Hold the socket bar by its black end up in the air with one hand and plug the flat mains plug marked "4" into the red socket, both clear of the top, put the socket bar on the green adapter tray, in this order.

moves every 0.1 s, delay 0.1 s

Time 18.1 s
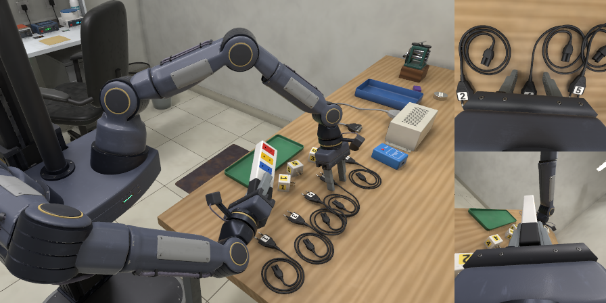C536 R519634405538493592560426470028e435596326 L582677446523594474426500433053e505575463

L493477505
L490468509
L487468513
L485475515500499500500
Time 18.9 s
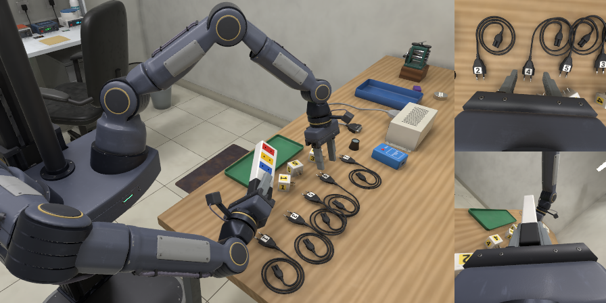C536 R519634405538493592560426470028e435596326 L574663454523594475427499432053e497560467

hold
L500511500501501499500
L501522500501503499500
L502526499500503500500
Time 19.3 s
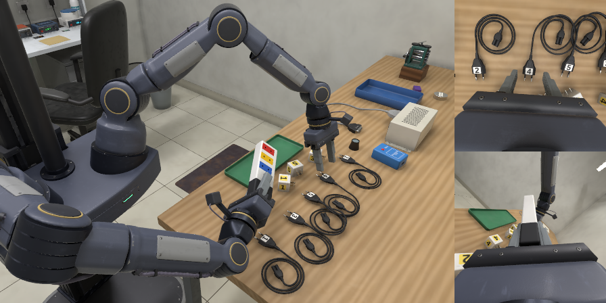C536 R519634405538493592560426470028e435596326 L574666454523594475426500432053e497561468

L503522497500502500500
L501517496
L500511497
L500505499
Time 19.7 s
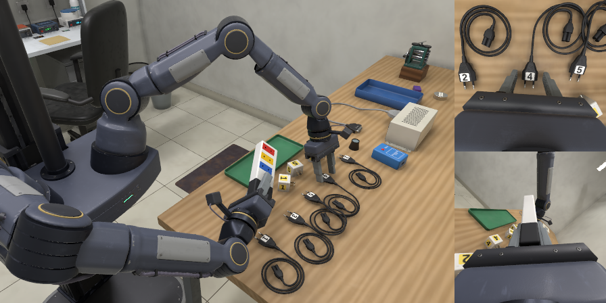C536 R519634405538493592560426470028e435596326 L575675453522594475425500434053e502569467

hold
hold
L499498499500500499460
L499498499500500499460
L499499500500500500460
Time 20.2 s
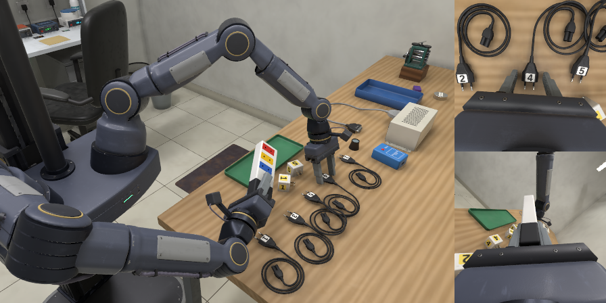C536 R519634405538493592560426470028e435596326 L576676453523594475425501434053e502570467

hold
L498499500500500500460
L498498500500500500465
hold
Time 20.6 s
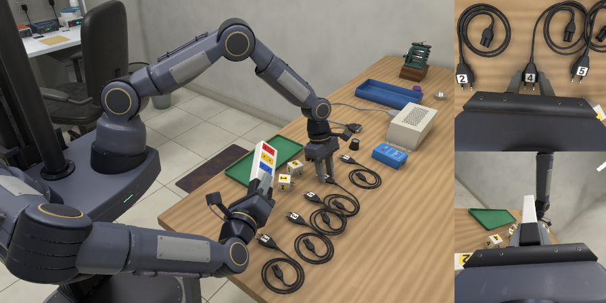C536 R519634405538493592560426470028e435596326 L575676453523594475425500434034e502570467

hold
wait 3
L502483508
L505467516e493488510
L506456521
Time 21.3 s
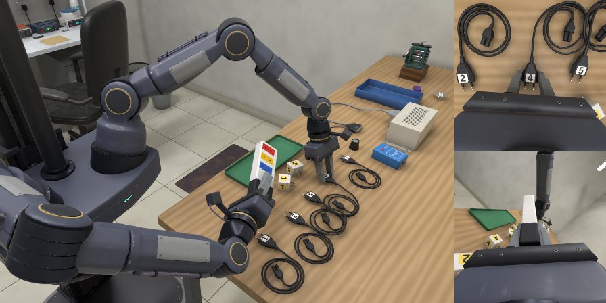C536 R519634405538493592560426470028e435596326 L576674454522594475425500434034e502569468

L505454522499500500500
L504450519497500500500
L500450513494501501500
L492455499489502501500
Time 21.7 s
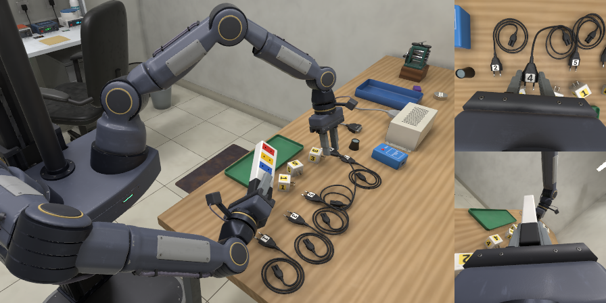C536 R519634405538493592560426470028e435596326 L578654463523594473425499434034e496561473

L484464485484502501500
L480474477482503502500
L479478474481503502500
L478480472481503502500
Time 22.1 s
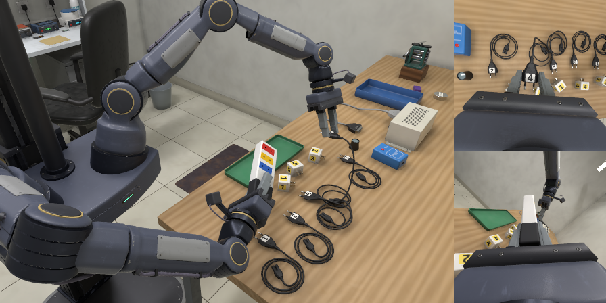C536 R519634405538493592560426470028e435596326 L573639459520586454423485439034e491555479

L478481472481503502500
L478481473481502502500
L478481473481502503500
L478480473481503502500
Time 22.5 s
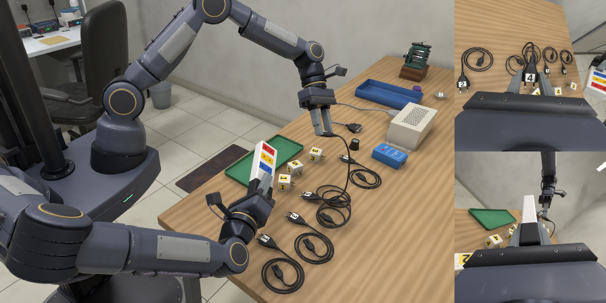C536 R519634405538493592560426470028e435596326 L564630445515568428421464450034e485552485

L478480473481503502500
L478480474482503502500
L478479474482503502500
L478479475481503502500
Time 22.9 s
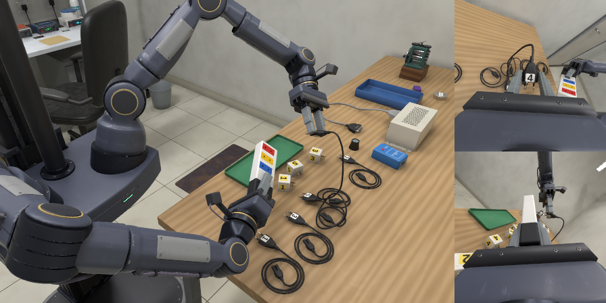C536 R519634405538493592560426470028e435596326 L556623435510549414421452463034e484551488

L478480475481503502500
L478480475481503502500
L478480476482502502500
L475483478482502502500
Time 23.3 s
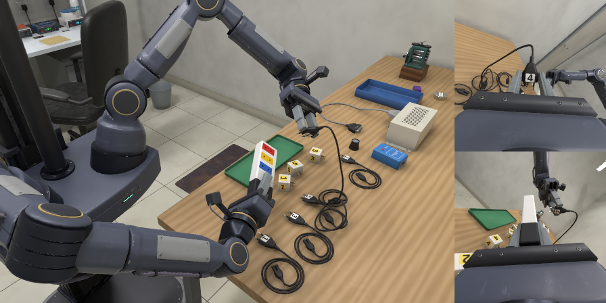C536 R519634405538493592560426470028e435596326 L547614424506523403421441481034e483551490

L472489482483503502500
L471503491487502501500
L473514501493501500500
L479517506497501500500
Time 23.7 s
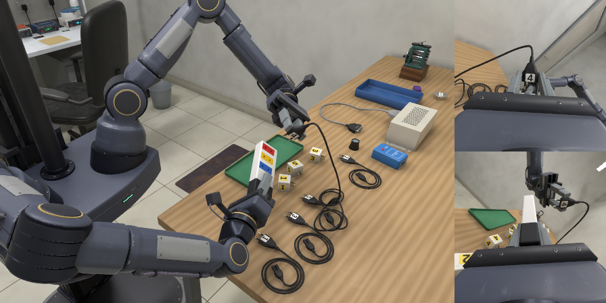C536 R519634405538493592560426470028e435596326 L536611417503500400422437498034e483554493

L485514506
L491507503
L496502501
hold
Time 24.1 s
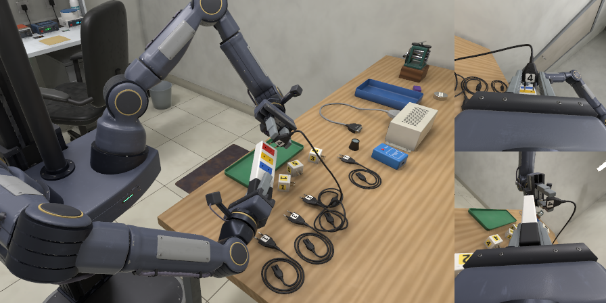C536 R519634405538493592560426470028e435596326 L530617419502497400422437500034e484556495

hold
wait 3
L498500500
L497503501499499500500
L496505503498498501500
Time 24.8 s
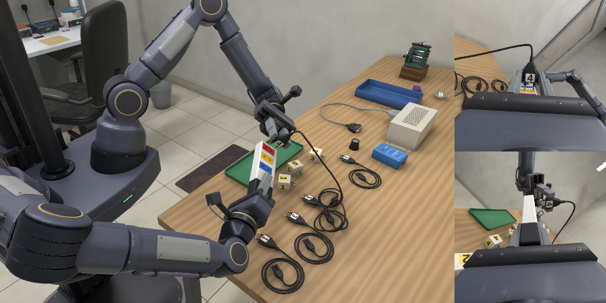C536 R519634405538493592560426470028e435596326 L530617419502497400422437500034e484556495

L496505503498498501500e502507507
L495504502
L495502500
L496502498
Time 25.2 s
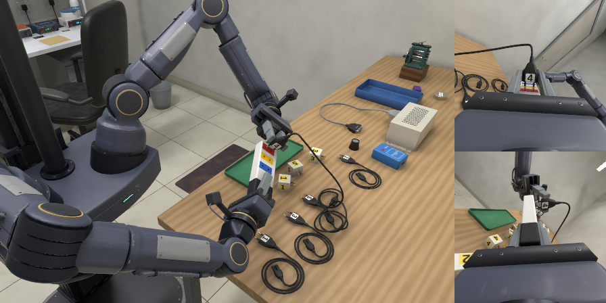C536 R519634405538493592560426470028e435596327 L529620420504495400423436500034e485558497

L497501499
L497501501
hold
hold
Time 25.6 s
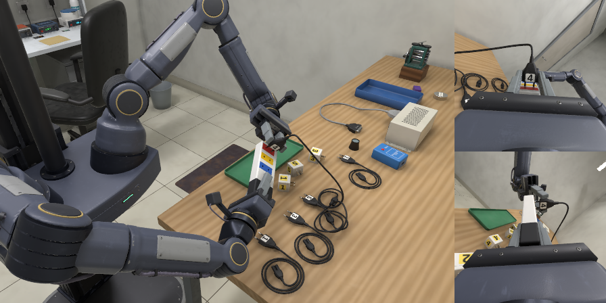C536 R519634405538493592560426470028e435596326 L528621420504495400423436500034e485559497

hold
L496502501499499499500
L494504503498499499500
L493506504497499498500
L493506504
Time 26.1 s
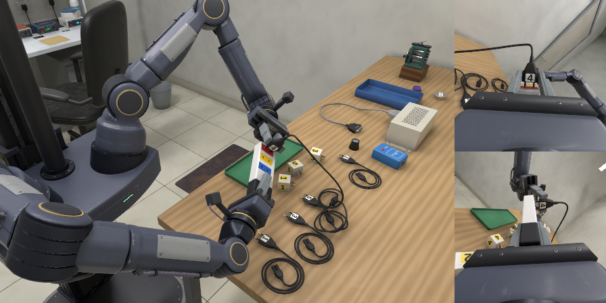C536 R519635406537494593560426471028e435595327 L527622421505493400422437500034e485560498

L494506503500499501500
L495505502502499505500
L498501500502501503500
L499498499502502499500
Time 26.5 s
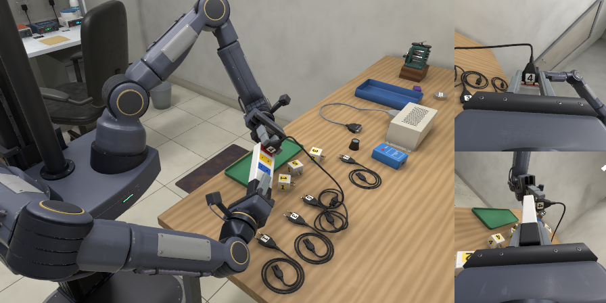C536 R518635406536495593561425472028e436595327 L526623422507492401424435499034e485561499

L501496498502503498500
L501495497502502499500
L501496498
hold
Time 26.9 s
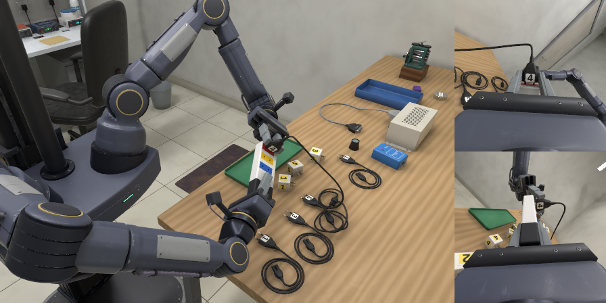C536 R519634405538493592560426470028e435595327 L527622421504495400423436500034e485559498

hold
hold
L499498499500500499512
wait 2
L499499500
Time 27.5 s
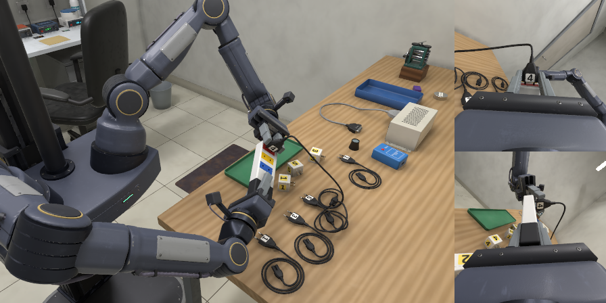C536 R519634405539493592560426469028e435596326 L527622421504495400423437500034e485559498

hold
hold
L499498499499500500500
L501495499497499499500
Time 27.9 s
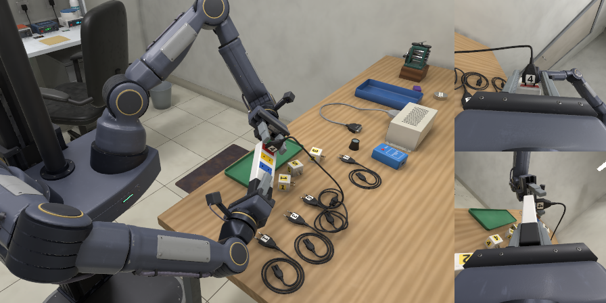C536 R519634405538493592560426470028e435596327 L527622421504495400423437500046e485559498

L502494499496498499460
L501497500498498499460
L499499500499499500460
L498499500500500500460
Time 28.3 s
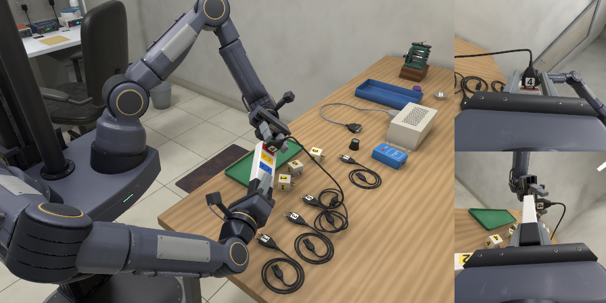C536 R519634405538493592560426470028e435596327 L528620420506491401422438501036e485560498

L498499499500500500490
L498499499500500500490
L499499500500500500490
hold
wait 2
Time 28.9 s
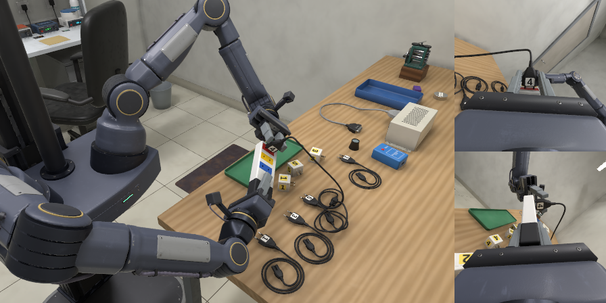C536 R519634405538493592560426470028e435596327 L528620420506491401422437501034e486560498

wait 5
L495503502499499500500
L492506504497498500500
L491508505497498500500
L490509505498499499500
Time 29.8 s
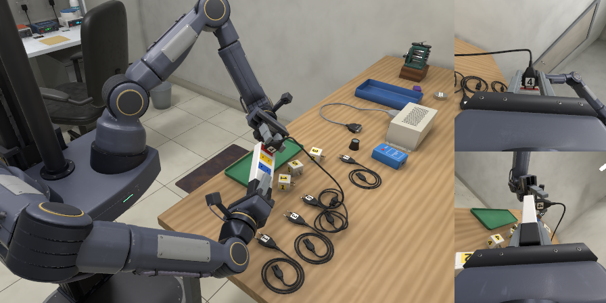C536 R519635406537495593560426472028e436595327 L527621421508488401422438501034e486561499

L490508505498500498500
L490508505499501497500
L491509504501500502500
L493509503502500506500
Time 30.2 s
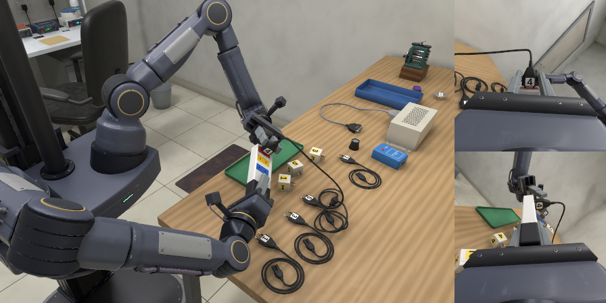C536 R517636406534498594561425476028e436594328 L525624423510484402420440502034e487565502

L493507503502501502500
L492506503501503496500
L493506503502502499500
L495506502503501505500
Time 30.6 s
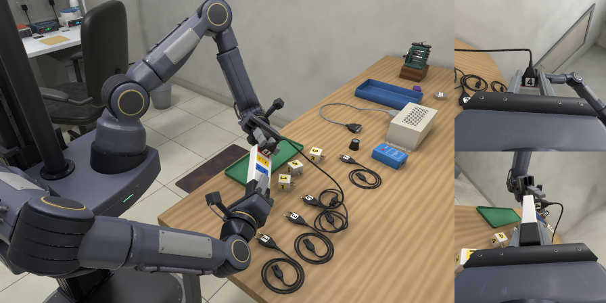C536 R517636406534499594561424477028e436594328 L524625423511483402421439502034e487566502

L495505502503501504500
L495503501502502499500
L499498498504503498500
L503493495506505499500
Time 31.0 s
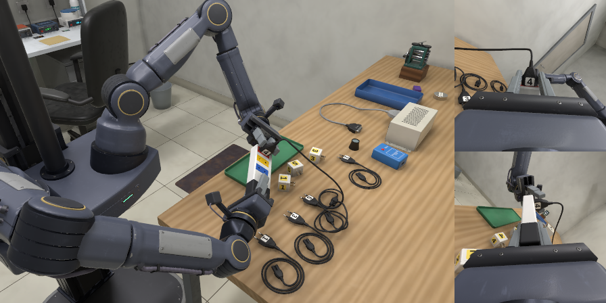C536 R518636406534499594561424477028e436594328 L524625423512484402422437501034e487565502

L506490493506505500500
L506489493505504500500
L504491495503503499500
L502494497
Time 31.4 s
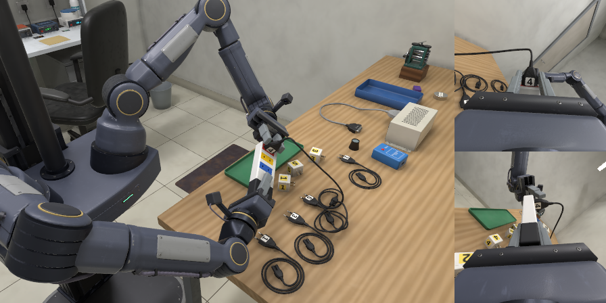C536 R519634405539493592560426469028e435596326 L527621421506492401422437501034e486560498

hold
hold
L498500500499499499500
L496502502498498499514
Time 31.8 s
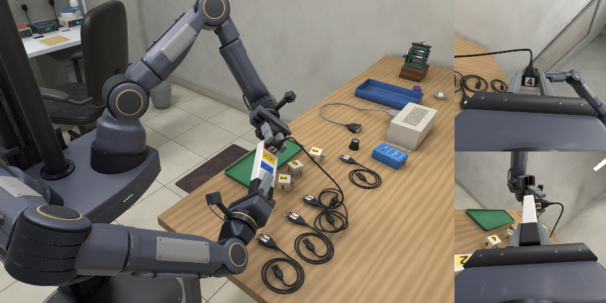C536 R520633405540491591559426467028e435596326 L528621420504493400422437501034e486560498

hold
hold
hold
hold
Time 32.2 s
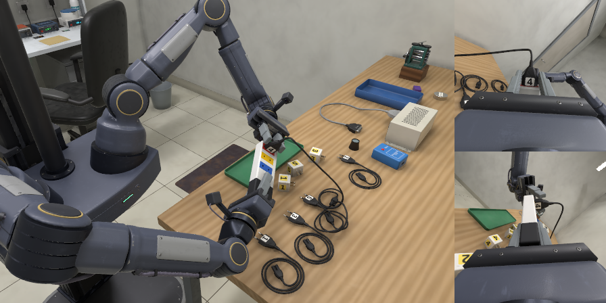C536 R519634405538493592560426469028e435596326 L527621421506491401422438501042e486560498

L498499500
L498500500501501500528
L498500498505504500500
L498500497510508500500
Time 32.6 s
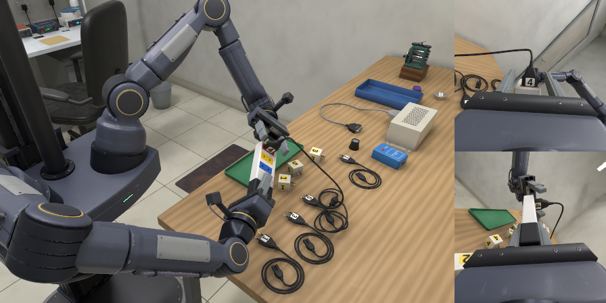C536 R519634405538493592560426470028e435596327 L527622421505493400422438501069e486560498

L498500496512510500500
L498501497513510500500
L497502497514510500500
L496501497514511499500
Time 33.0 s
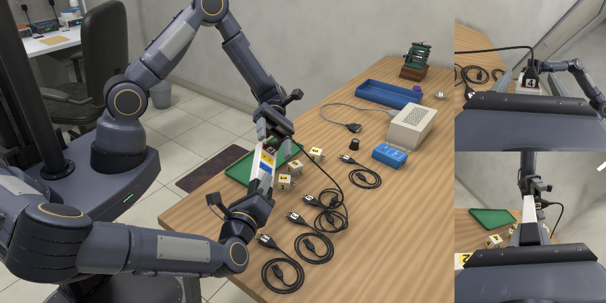C536 R519634405538493592560426470028e435596327 L527622419490511401422437501076e485556494

L496502498513511499500
L496503498513511500500
L495503499514511500500
L495503499514510499500
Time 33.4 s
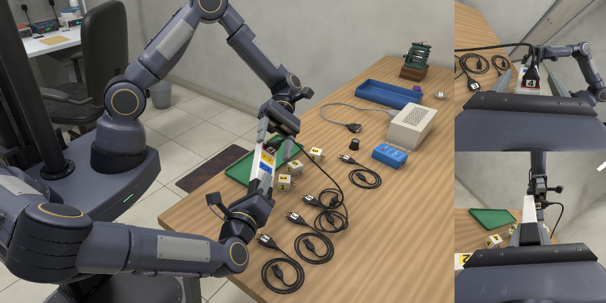C536 R519634405538493592560426470028e435596327 L526624418474530408422437501076e485553488

L495504500513510499500
L494505500513511500500
L494506501513511500500
L494506501513510500500
